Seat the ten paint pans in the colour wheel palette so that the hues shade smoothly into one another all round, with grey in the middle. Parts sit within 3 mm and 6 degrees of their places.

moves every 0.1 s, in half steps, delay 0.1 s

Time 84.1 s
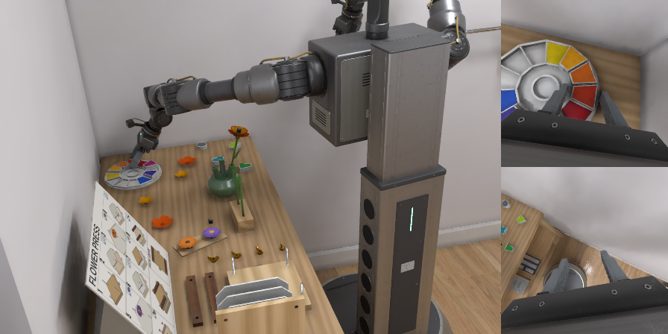C528 R576653750478592532566490574059e649569735 L379736709441580490483500599060e438657661

L510446498500502500500
L527436499500504500500
L552444500500506500500
L578462500500506500500e490474487
L597482503500506500500e496458507
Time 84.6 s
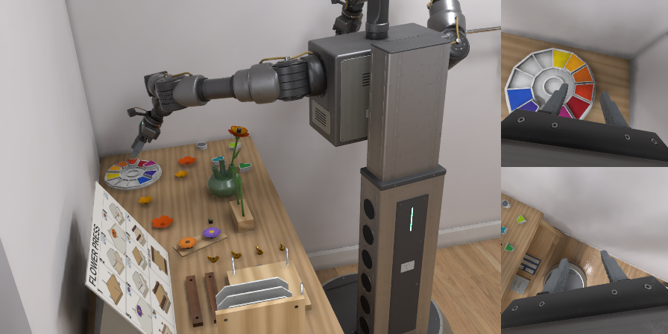C528 R576653750478592532566490574059e649569735 L384725708440580492486500599060e435652657

L605494502498506499500e501438524
L611500499498506499500e509430539
Re500498500 L613502496498504499500e517432548
Re500500500 L614502494498504499500e525438557
L613500496497506497500e533446564
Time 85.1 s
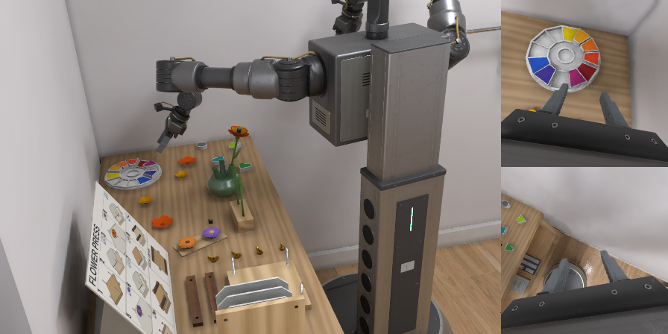C528 R576653750478592532566490574059e649569735 L409723709440580496492499600060e436639662

L612500497497506497500e540450570
L615500500500506497500e551454579
L616502498498506499500e561456586
L613502499498506499500e576458593
L612514497498506499500e588470597
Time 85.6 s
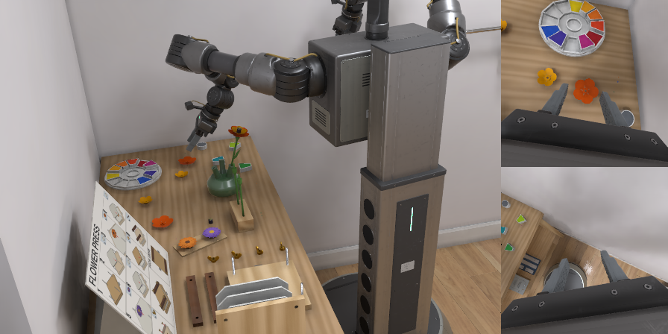C528 R576653750478592532566490574059e649569735 L437723708441580499497499600060e446627680

L606524498498504499500e593484594
L588536498498504499500e583504578
L564540499498506499500e561526554
L535534498
L516524500
